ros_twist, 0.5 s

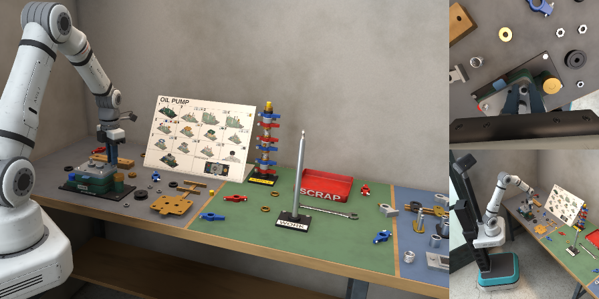R 466 292 906, 0 0 -100, 8 -100 0, 16. Base. Camera -112 -967 1459, 62 70 -35, 76 -65 3

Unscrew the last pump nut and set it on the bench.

twist: {linear: {x: 0.011, y: -0.004, z: 0.041}, angular: {x: 0.00, y: 0.00, z: -0.14}}
gripper: {position: 0.000}
cmd_vel: {linear: {x: 0.000, y: 0.000}, angular: {z: 0.000}}
